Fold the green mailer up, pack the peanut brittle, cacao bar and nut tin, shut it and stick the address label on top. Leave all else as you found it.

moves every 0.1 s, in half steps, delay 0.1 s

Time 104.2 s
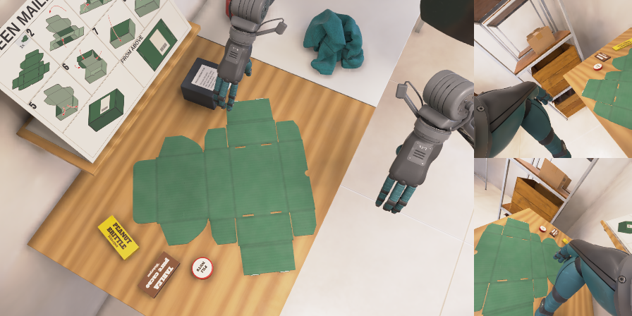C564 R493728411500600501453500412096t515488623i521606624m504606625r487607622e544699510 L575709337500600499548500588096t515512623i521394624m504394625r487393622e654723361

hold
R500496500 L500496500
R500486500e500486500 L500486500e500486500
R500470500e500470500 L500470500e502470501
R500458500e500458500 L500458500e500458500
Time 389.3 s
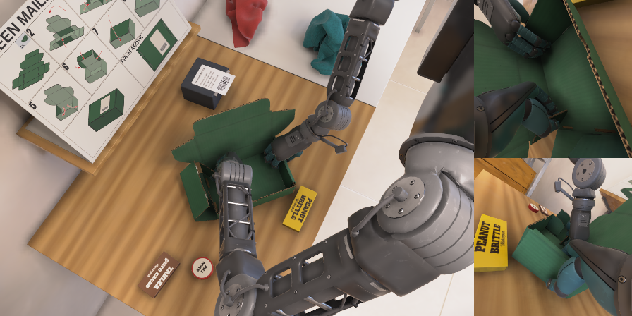C564 R522776378483599501408485465010t516537622i522562625m504562624r488562621e584678454 L475772368436576510447465423000t515462623i524447625m506449624r490457556e500682269

R502498501497500509500t503524489m501492496r500495498
hold
hold
hold
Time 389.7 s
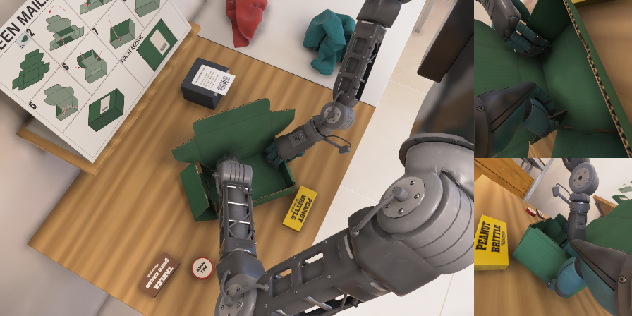C564 R523776378475597499409476465007t516538622i522560624m504561624r488561621e588680454 L475772368436576510447465423000t515462623i524447625m506449624r490457556e500682269

R496498499503500492500
R496502499505502485500
R494502498508502482500t503521490
R494502498509502480500
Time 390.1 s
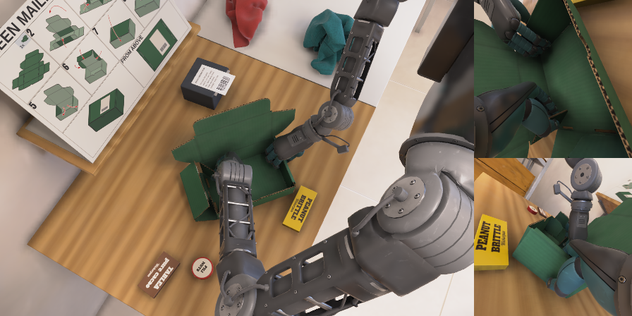C564 R523776378481598500408482465007t516538622i522560624m505560623r488560621e586679454 L475772368436576510447465423000t515462623i524447625m506449624r490457556e500682269

R494502498510502478500
R494502500510502478500e449476487
R494502500509502480500t503526489i499485495m500493498r500498500
R494502500506502483500
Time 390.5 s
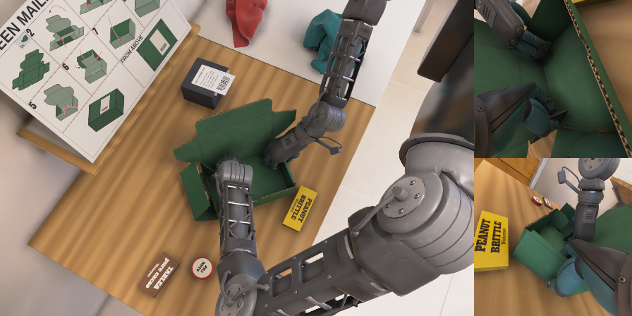C564 R522777378496600506406498465006t517537622i521558624m505559623r488559620e577675452 L475772368436576510447465423000t515462623i524447625m506449624r490457556e500682269

R496502501504502489500
Rt503528487i498488495r500499500
hold
hold
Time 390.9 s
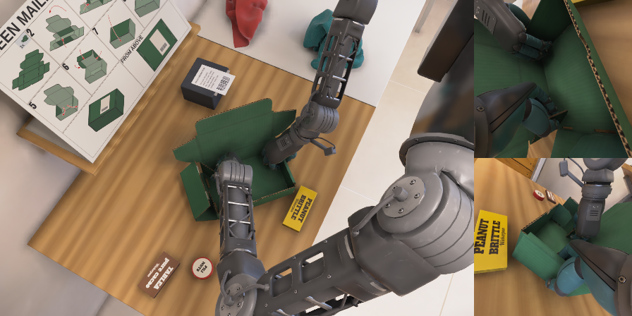C564 R522777378504600509406506466005t516537623i522556624m505557623r488557620e572673450 L475772368436576510447465423000t515462623i524447625m506449624r490457556e500682269

L505506498t502484494i497512495m500501500
L505504498t501500500i500501500m500501500
Rm500497499r500498500 L503502497t500502500i500498500m500498500
L503498497t500504500i500496500m500495500
Lt500509500i501486501m500486501r500501502
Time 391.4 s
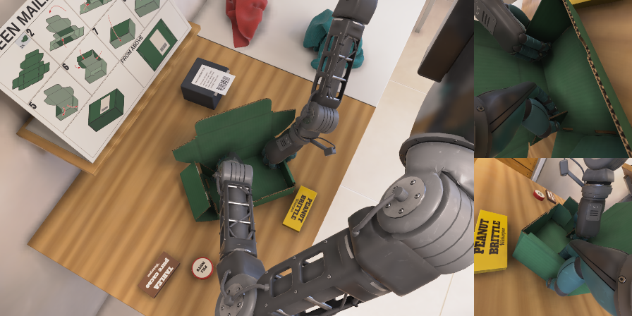C564 R522777378504600509406506466004t516538623i520557624m504557623r488557621e572673450 L475772368436576509447464423003t514465624i524446625m506449624r490457556e500682269

Rm500496498r501497499 L498496499498502499500t501513500i500485500m500485501r500501505
L489494494494512494500t501509500i500489500m500488500r500501505
L479490487489522490500i500496500m501494500r500501505
Rt503527487i500485494m500493498r500496498 L472488484486526487500r500501505
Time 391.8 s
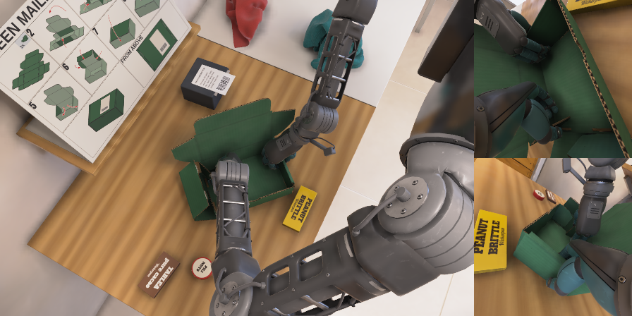C564 R522777378504600509406507466004t516538623i520557624m504558623r488557621e572673450 L475772367438578510443464426028t515476624i524432625m506434625r490458560e498680269

L474488483484528486500t500498500r500501504
L477488480484528486500r500501503
L483492475486526487500t500498501
L496496473489522488500
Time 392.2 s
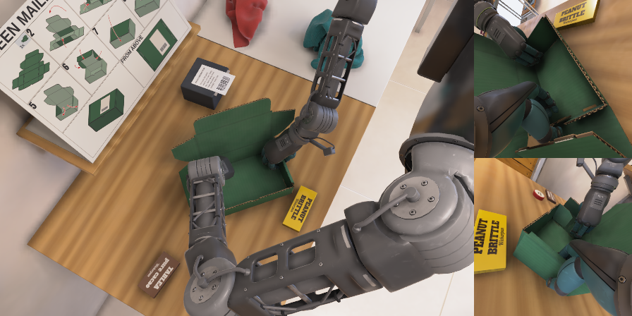C564 R522777378504600509406507466004t516538623i522557624m504557623r488557620e572673450 L469769363449585512425462446028t515475624i524432626m507432625r490460565e489670273

L507500468490516492500
L510502463491514495500
L513502462493514496500
L512502464493514496500
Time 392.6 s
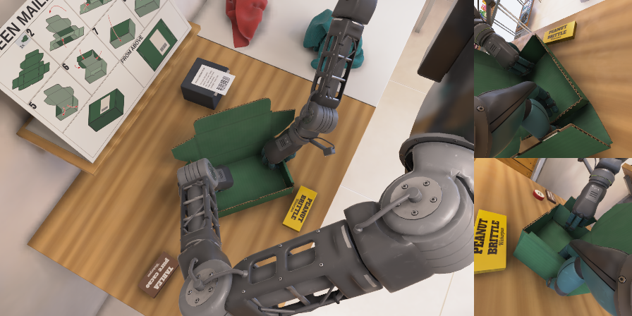C564 R522777378504600509406507466004t516538623i522557624m504557623r488557620e572673450 L470769357454588512417463457027t515474625i524432626m507432625r490460566e488667272

L512502466493512496500
L507500479495506496500
hold
hold
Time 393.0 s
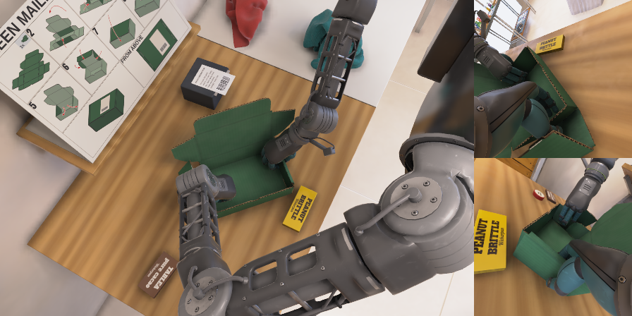C564 R522777378504600509406507466004t516538623i522557624m504557623r488557620e572673450 L473769350458590512413464466027t515474625i524432626m507432625r490460566e488666268

hold
L502500501t500494500i500506500m500505500
hold
L502502501t500494500i500506500m500505500
Lt500494500i500506500m500505500
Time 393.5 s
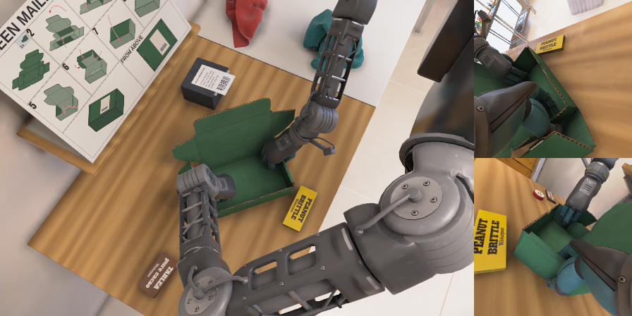C564 R522777378504600509406507466004t516538623i522557624m504557623r488557620e572673450 L473769350458590511413464466018t515470625i524437626m507436625r490460566e488666268

Lt500495500i500506500m500505500
Rt503528487m500494498r501496498 Lt500495500i500506500m500505500
Lt500494500i500507500m500505500
Lt499494500i500506500m500505500
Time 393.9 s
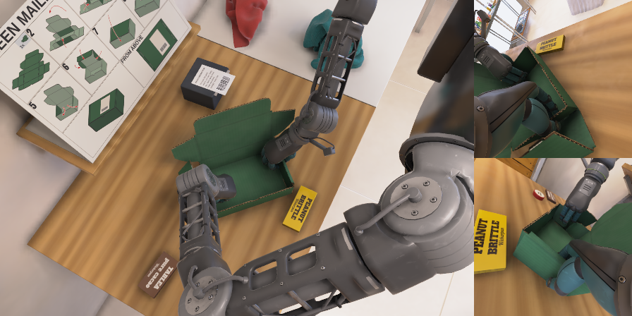C564 R522777378504600509406507466004t516538623i522557624m504557624r488556620e572673450 L473769350458590511413464466006t516464625i524443626m507442625r490460566e488666268

Lt499499499i499503499m500505500
Lt500496499i499504499m500501500
Lt502483494i497509497m499506497r500500499
Lt503470488i497515494m499510494r500500497
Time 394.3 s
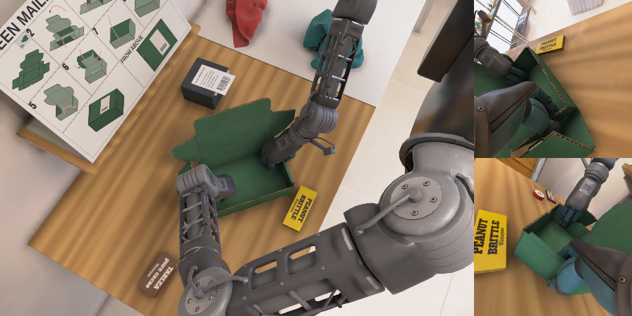C564 R522777378504600509406507466004t516538623i522557624m503557624r488556620e572673450 L473769350458590512413464466003t515463625i524445626m507445626r490460566e488666268

L499502502496500501500t505464482i495519491m499515491
L499506504492500499500t504466483i495519491r500500497e493498521
L498510506490500499500m497515491r500500497
R502504501 L498512506487500500500
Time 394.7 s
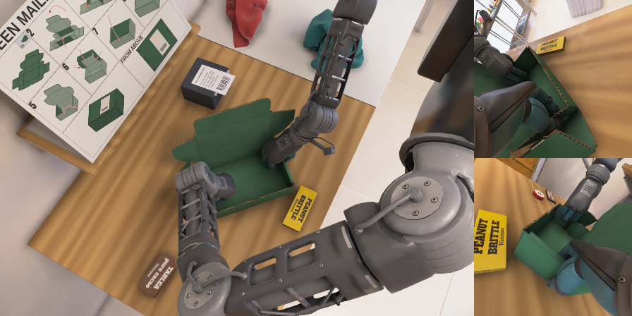C564 R522777378504600509406507466004t516538623i522557624m503557624r488557620e572673450 L473770351460591509412465467000t517460624i525446626m510445625r490460562e487666270

L498512506487500500500r500500497
L498512506489500501500
L499512504492500504500m495516491r500499497
hold
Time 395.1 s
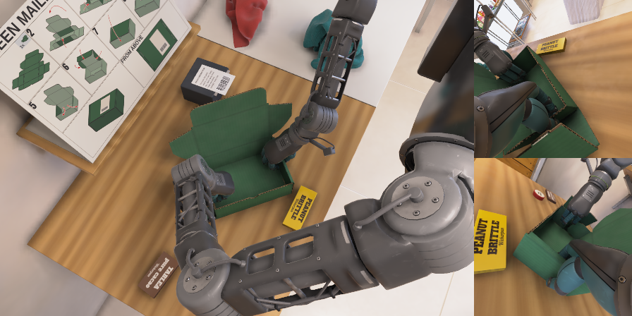C564 R522777378504600509406507466004t516538623i522557624m503557624r488556620e572673450 L472771352463593502411465470000t515460624i523446626m509445625r490460559e486667276

hold
L500506500t503475489i497514494m496513493
L500504500t501491497i499505498m498504498
L500502500t500501500i500499500m500499500r500500501
L500500500t500503500i500497500m501497500
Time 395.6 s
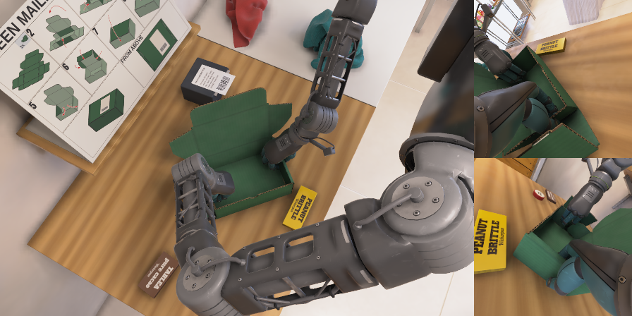C564 R522777378504600509406507466004t516538623i522557624m503557624r488556620e572673450 L472771352462593502411465470001t515461624i524446626m509445625r490459557e486667276

L500498500t500504500i500495500m502494500
Lt500516500i500486500m500485500r500501504
L499498502t500516499i500485499m498487500r500501505
L499498504t500511500m498491501r500501506
